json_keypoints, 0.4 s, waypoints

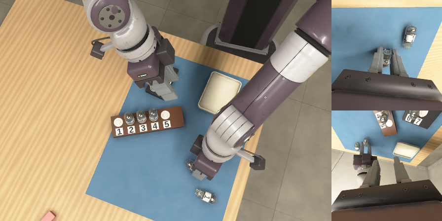R 477 -232 180, 13 46 -88, -95 -19 -24, 35. L 606 -120 19, 29 -10 -95, 91 -29 31, 21. Camera 691 -184 756, -27 -7 -96, -24 97 -1
{"right": {"points": [461.5, -286.7, 285.9, 502.6, -226.2, 186.9, 450.6, -236.8, 173.9]}, "left": {"points": [571.4, -108.7, 132.9, 625.0, -126.4, 25.0, 588.0, -114.5, 12.4]}}

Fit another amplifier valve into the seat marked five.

{"right": {"points": [456.1, -274.5, 283.4, 502.5, -218.6, 184.1, 448.8, -210.0, 178.9]}, "left": {"points": [563.2, -101.6, 162.7, 613.4, -123.2, 54.4, 581.7, -113.5, 43.4]}}
